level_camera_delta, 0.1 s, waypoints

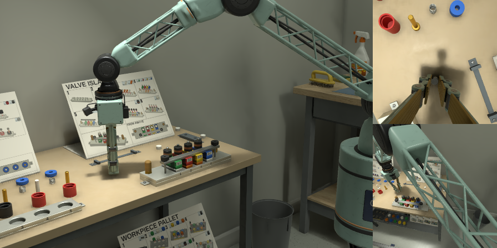R -260 592 1513, 0 100 0, -19 0 98, 21. Base. Camera 621, -1 28 96, 100 2 0

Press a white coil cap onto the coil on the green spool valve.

R538469500500501499480 B500500500
